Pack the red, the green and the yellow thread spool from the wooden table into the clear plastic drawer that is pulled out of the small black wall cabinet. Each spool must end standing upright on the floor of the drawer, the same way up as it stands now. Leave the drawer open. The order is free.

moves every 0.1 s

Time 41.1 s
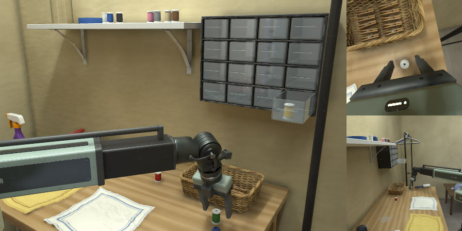C516 R536643469518594529585500447070e500580442

R500513500e499514499
hold
hold
hold
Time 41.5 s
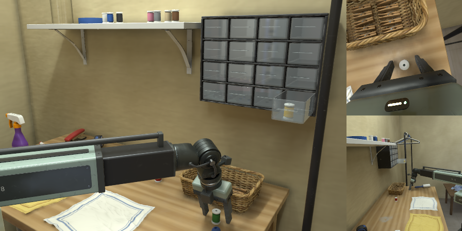C516 R536646469518594529585500447070e500583441

hold
R500500500500500500460
R500500500500500500460
R500500500500500500460
hold
R500500500500500500464
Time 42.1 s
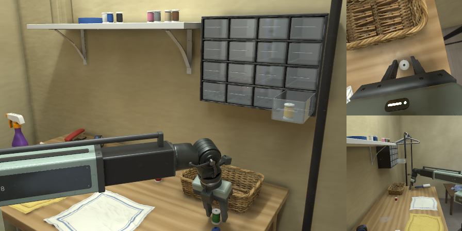C516 R536646469518594529585500447030e500583441

hold
hold
hold
R500498500500500500494
R500492500e500492500
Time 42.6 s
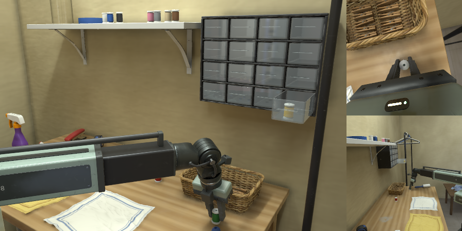C516 R536645469518594529585500447027e500583441

R500485500e500485500
R500481500e500481500
R500484500e500484500
R500492500e500492500
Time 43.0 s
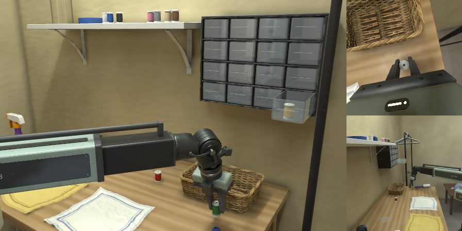C516 R536638469518594529585500447027e500576441

hold
hold
hold
R500497500
R500493500e500494500
